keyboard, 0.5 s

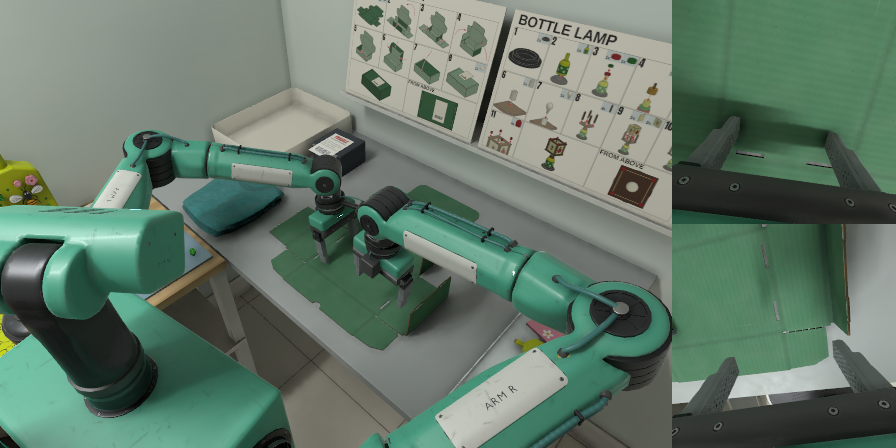R 51 726 610, -2 100 9, 69 8 -72, 100. L -35 822 812, 10 99 -10, -71 0 -70, 91. Base. Camera 837, -4 67 74, 100 5 0

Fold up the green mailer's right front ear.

R> a14 f50 s25 k2 j1 L> x1
